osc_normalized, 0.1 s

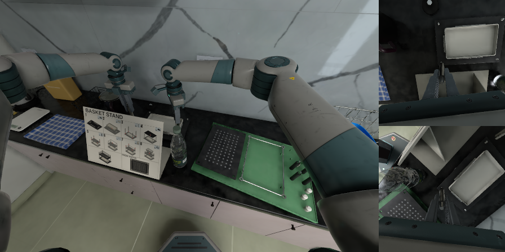R 657 64 1038, 0 0 -100, 94 34 0, 17. L 739 335 1040, 0 0 -100, -18 -98 0, 17. Base. Head 0 46. Camera 139 0 1529, 69 0 -72, 0 -100 0

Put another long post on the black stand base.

[-0.001, 0.002, 0.000, 0.000, 0.000, 0.000, 0.99, -0.001, 0.002, 0.000, 0.000, 0.000, 0.000, 1.00, 0.000, 0.000, 0.000, 0.000, 0.000]
